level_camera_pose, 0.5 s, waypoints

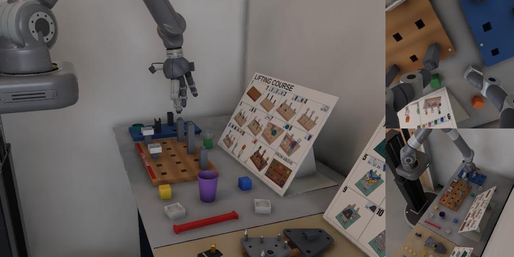R -46 329 1251, 10 99 1, 21 -3 98, 50, tips 0 -38 175, 30 124 157, 0 36 178, -30 118 163. Base. Camera 1282, 0 32 95, 100 1 0
R489582563510599501521497598050t500500500i500500500m500500500r500500500 B500500500

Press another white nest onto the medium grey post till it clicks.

R508590574517598494554496584051i500500501r500506495
